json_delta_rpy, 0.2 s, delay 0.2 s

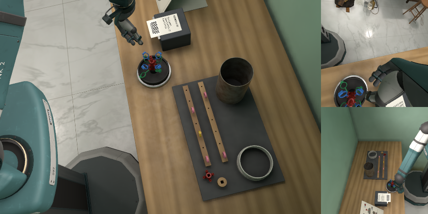R 398 380 137, 34 -50 -80, -44 67 -60, 23, tips 15 28 124, 24 66 126, 6 65 125. Base. Camera 418 -187 945, 1 36 -93, 97 -22 -8

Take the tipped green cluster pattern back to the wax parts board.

{"arm": {"grip": 0.71, "thumb": {"thumb_x": 0.8, "thumb_y": -11.0, "thumb_z": -3.2}, "index": {"index_x": -0.9, "index_y": 8.6, "index_z": -2.2}, "middle": {"middle_x": 0.9, "middle_y": -1.4, "middle_z": -15.6}}}
